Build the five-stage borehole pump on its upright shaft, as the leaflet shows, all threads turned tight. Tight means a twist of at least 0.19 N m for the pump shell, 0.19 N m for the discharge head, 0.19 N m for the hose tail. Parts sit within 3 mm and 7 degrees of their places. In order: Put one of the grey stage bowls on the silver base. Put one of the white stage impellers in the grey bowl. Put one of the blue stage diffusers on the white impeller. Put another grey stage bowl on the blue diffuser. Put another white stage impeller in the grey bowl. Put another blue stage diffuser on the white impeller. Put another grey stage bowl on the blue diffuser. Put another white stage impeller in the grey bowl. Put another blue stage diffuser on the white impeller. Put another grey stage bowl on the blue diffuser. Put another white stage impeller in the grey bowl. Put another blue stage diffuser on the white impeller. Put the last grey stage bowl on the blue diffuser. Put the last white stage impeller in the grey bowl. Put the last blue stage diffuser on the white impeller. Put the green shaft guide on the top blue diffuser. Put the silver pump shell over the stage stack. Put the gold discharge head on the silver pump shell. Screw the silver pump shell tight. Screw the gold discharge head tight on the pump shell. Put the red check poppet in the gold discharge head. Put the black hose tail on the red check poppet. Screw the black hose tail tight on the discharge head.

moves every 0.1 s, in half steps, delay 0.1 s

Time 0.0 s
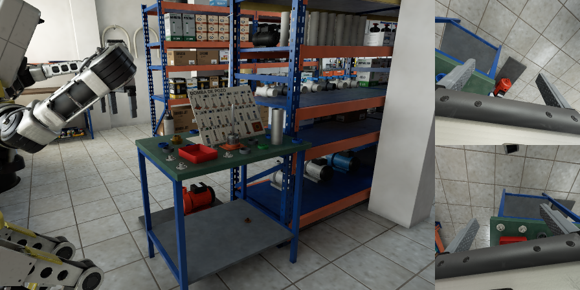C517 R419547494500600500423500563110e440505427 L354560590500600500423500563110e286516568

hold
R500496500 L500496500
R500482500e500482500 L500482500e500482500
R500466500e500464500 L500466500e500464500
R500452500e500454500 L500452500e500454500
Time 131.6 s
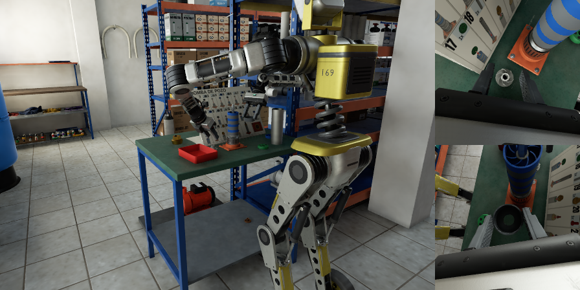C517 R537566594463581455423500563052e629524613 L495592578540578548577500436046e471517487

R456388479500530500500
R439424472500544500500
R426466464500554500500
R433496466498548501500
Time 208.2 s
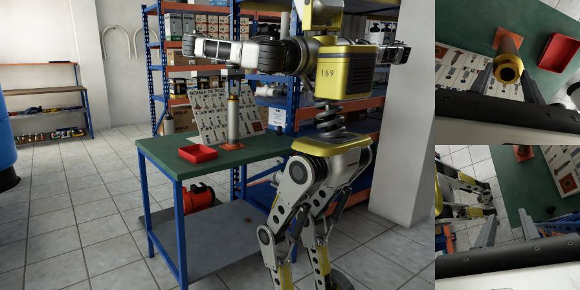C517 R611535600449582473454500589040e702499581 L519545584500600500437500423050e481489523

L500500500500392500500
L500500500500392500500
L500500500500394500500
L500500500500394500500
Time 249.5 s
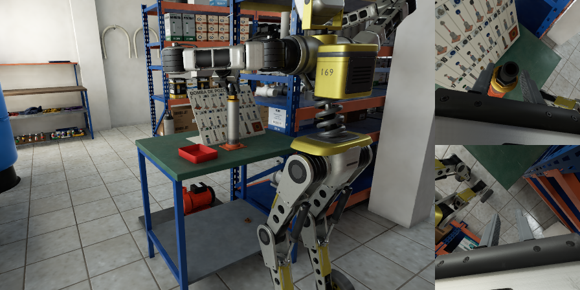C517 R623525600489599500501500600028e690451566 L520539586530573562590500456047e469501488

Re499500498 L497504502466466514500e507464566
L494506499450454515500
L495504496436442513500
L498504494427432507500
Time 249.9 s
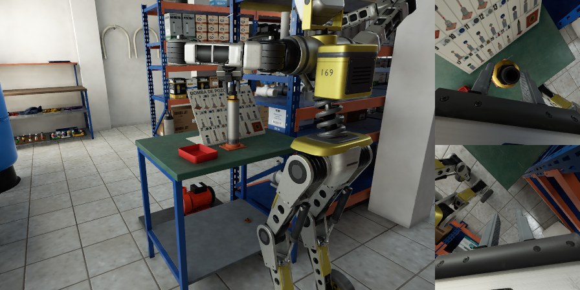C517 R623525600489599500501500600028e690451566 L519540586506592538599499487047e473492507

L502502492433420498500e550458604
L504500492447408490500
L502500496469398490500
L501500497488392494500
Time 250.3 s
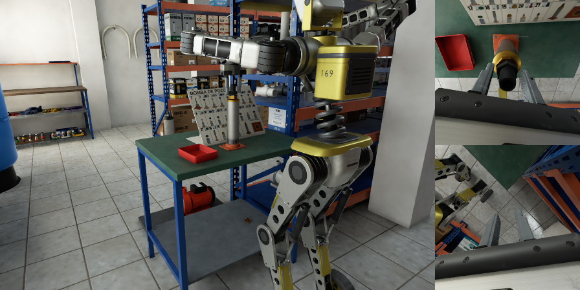C517 R623525600489599500501500600028e690451566 L519540585500600501586500551047e481487523

L499502498499390498500
L500502500500390500500
L500502500500402500500
L500500500500420500500
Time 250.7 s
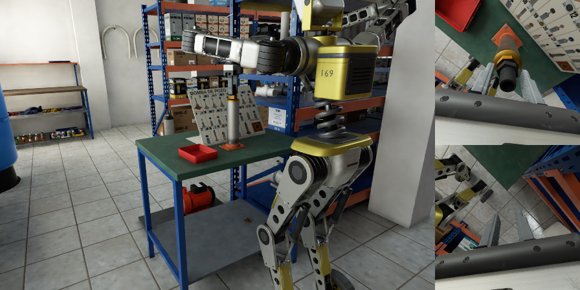C517 R623525600489599500501500600028e690451566 L519541584500600500526500597047e481486523

L500500500500442500500e502488499
L500500500500462500497
L500500500500482500500
L500502500500494500483
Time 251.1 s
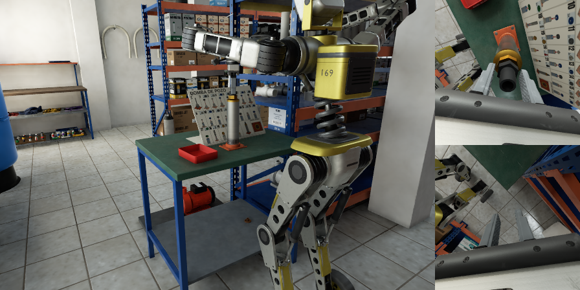C517 R623525600489599500501500600028e690451566 L519541584500600500495500600044e481484523

hold
hold
hold
L500500500500508500500
L500500500500548500500
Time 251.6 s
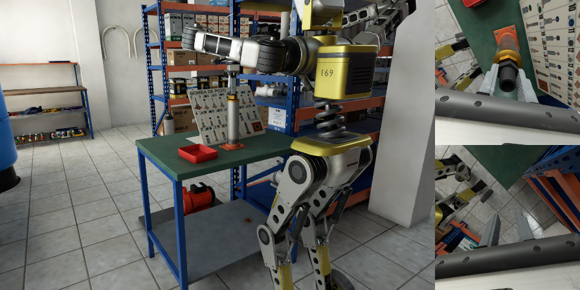C517 R623525600489599500501500600028e690451566 L519541584500600500497500600032e481484523

L500500500500592500500
L500500500500614500500
L500500500501616502500
L500500500501616502500
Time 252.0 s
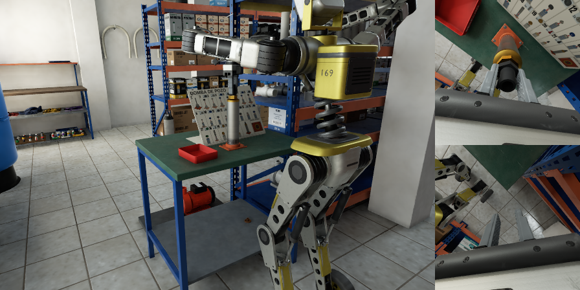C517 R623525600489599500501500600028e690451566 L519541584500600500565500576032e481486523

L500500500500618500500
L500500500500618500500
L501500502500618500500e500502500
L501500502500618500500
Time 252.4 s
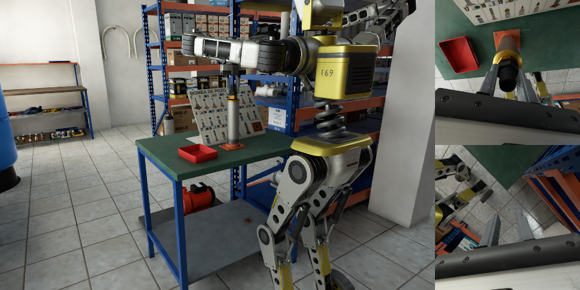C517 R623525600489599500501500600028e690451566 L519541584500600500600500500032e481488524

L501500502502618499500
L501500502502618499500
L501500502500618500500
L503500501500618500500
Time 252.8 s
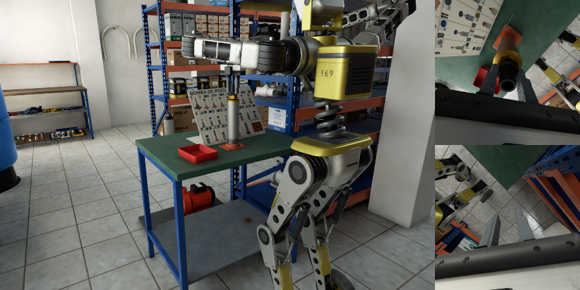C517 R623525600489599500501500600028e690451566 L519541584500600500565500424032e481490524

L503500501502618499500
L503500501502618499500e499500498
L503500501500618500500
L503500501500618500500
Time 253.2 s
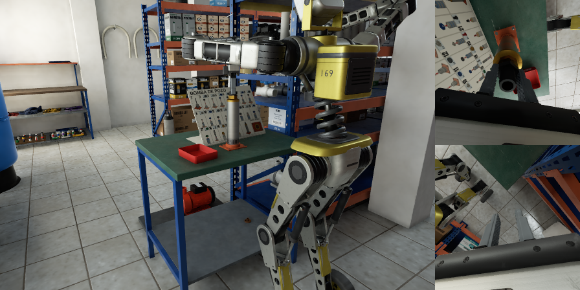C517 R623525600489599500501500600028e690451566 L519541584500600500484500401032e481491524

L503500501500616500500
L502502499500616500500
L502502499500618500500
L502500499500618500500
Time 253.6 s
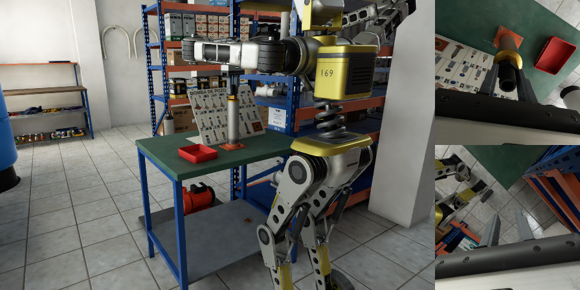C517 R623525600489599500501500600028e690451566 L519541585500600500415500447032e481493524

L502500499500618500500
L502500499500618500500
L502500499500610500500e500500500
L502500499500570500500
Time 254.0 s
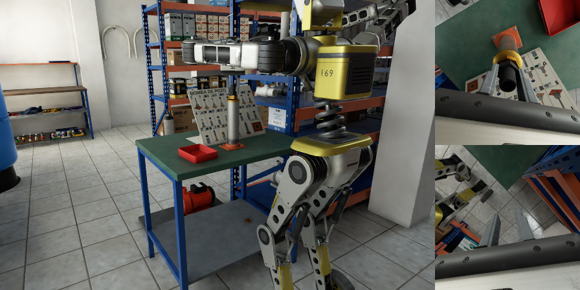C517 R623525600489599500501500600028e690451566 L519541585500600500404500528032e481494524

L502500499500526500500
hold
L502500499500500500500
L502500499500500500512
hold
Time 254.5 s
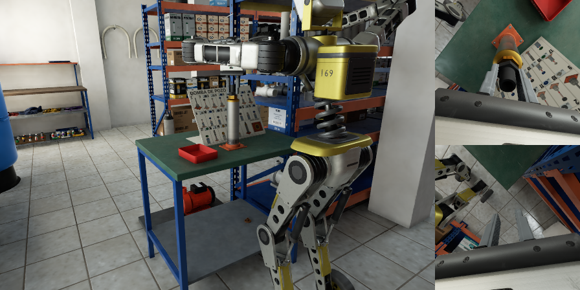C517 R623525600489599500501500600028e690451566 L519541585500600500408500539032e481494524

hold
hold
L497500499500492500500
L497500499500450500500
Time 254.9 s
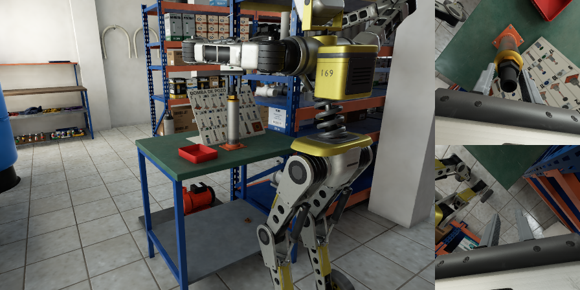C517 R623525600489599500501500600028e690451566 L519541584500600500408500539044e480494524

L500500500500406500500
L500500500500386500500
L500500500500382500500
L500500500500380500500e500492500
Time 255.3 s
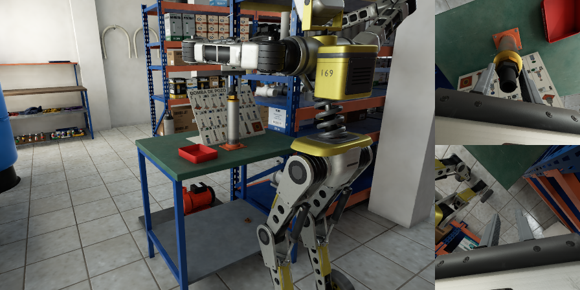C517 R623525600489599500501500600028e690451566 L519541584500600500403500474044e481493524

L500500500500380500500
L500500500500382500500
L500502500502382499500
L500500500502382499500e501490497
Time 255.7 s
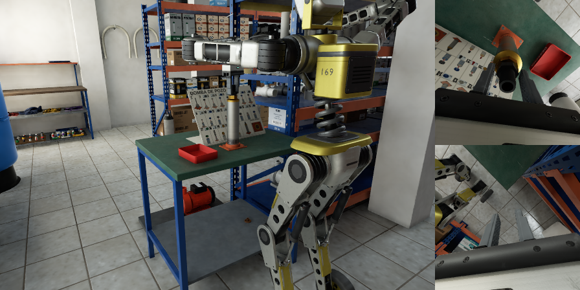C517 R623525600489599500501500600028e690450566 L519541584500600500458500409044e480492524

L500500500500380500500
L500498500500380500500
L500498500500382500500
L500500500499382498500
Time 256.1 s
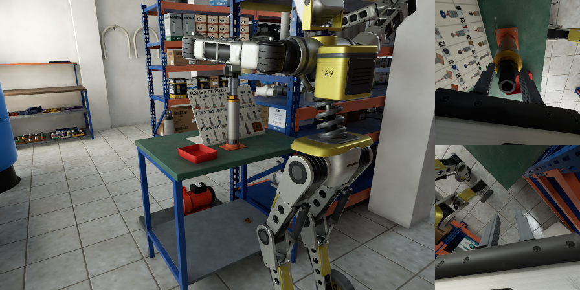C517 R623525600489599500501500600028e690451566 L519541584500600500543500410044e481490524

L500502500500380500500
L500500500500380500500e499486496
L500500500500382500500
L500500500500382500500
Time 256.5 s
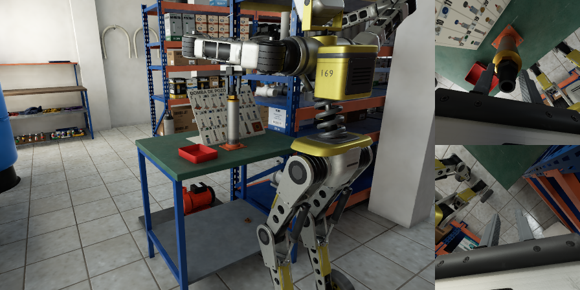C517 R623525600489599500501500600028e690451566 L519541584500600500597500475044e481488524

L500502500500380500500
L500498500500380500500
L500498500500382500500
L500500500500382500500
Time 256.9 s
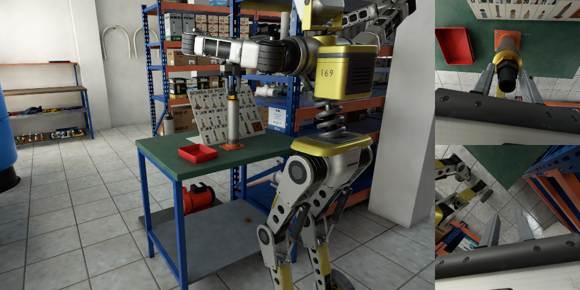C517 R623525600489599500501500600028e690451566 L519541584500600500582500558044e481487523

L500502500500380500500e503488501
L500500500500380500500
L500498500500390500500
L500500500500430500500
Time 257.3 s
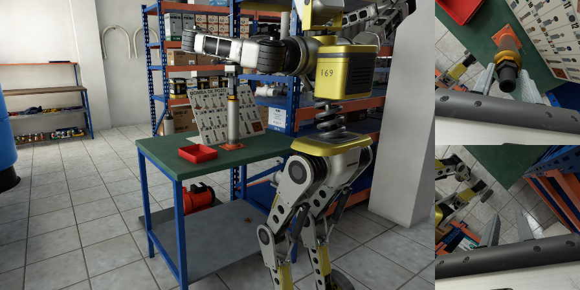C517 R623525600489599500501500600028e690451566 L519541584500600500509500600044e481485523

L500500500500472500483
hold
hold
hold
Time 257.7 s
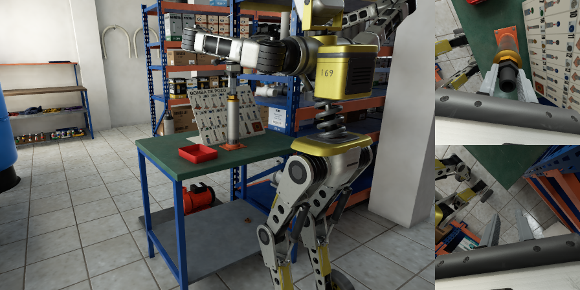C517 R623525600489599500501500600028e690451566 L519541584500600500487500599032e481485523

L500500500500510500500
L500500500500550500500
L500500500500592500500
L500500500500614500500e500502500
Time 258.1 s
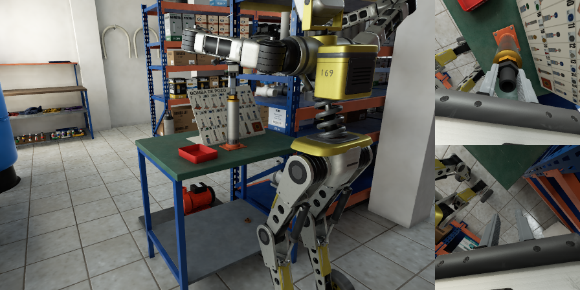C517 R623525600489599500501500600028e690451566 L519541584500600500522500598032e481486523

L500500500500618500500
L500500500500620500500
L500500500500620500500
L500500500500620500500
